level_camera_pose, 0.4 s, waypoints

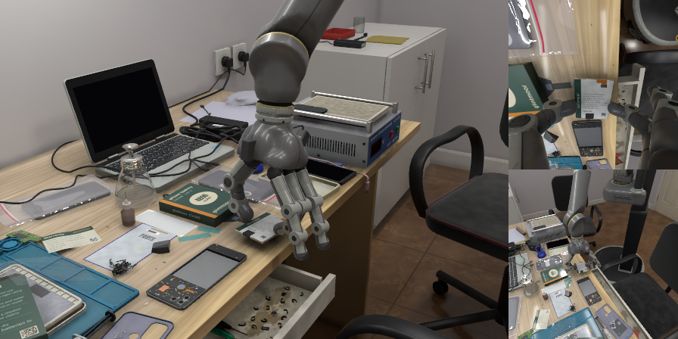R 10 439 783, -10 99 -12, 75 0 -66, 49, tips 0 -38 162, 30 101 174, 0 34 165, -30 101 173. Camera 466, 0 40 92, 100 1 0
R503610446490599488575500434049t500500500i500500500m500500500r500500500

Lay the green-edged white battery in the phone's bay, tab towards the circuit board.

R502609446490599488575499434034t500503498m500497499r500499501
